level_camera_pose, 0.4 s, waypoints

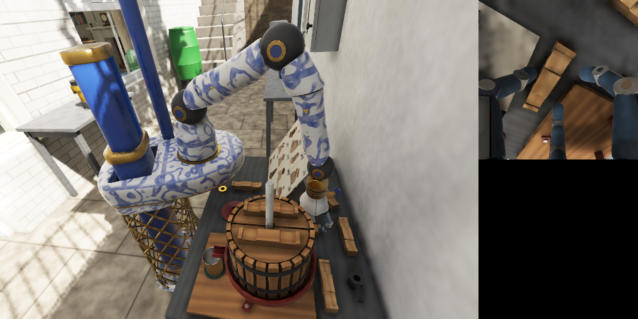R 199 637 477, 0 100 0, -16 0 -99, 62, tips 0 -39 147, 34 19 147, -34 19 146. Base. Camera 701, -4 58 81, 100 8 0
R550659369500600500484500401062t500500500i500500500m500500500 B500500500

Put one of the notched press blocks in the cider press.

R550670369500600500484500401062
